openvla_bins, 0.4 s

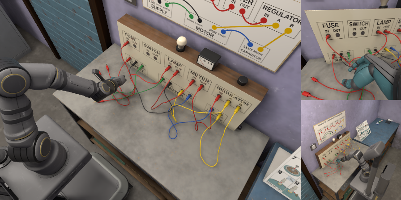R -166 -104 1000, -34 -17 93, 92 -27 29, 15, tips 13 20 104, 13 59 105, 6 36 62. Base. Camera 1739, 0 -51 -86

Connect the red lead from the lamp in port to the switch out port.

100 151 130 131 88 46 49 128 128 128 128 128 128 128 128 128 128 128 128
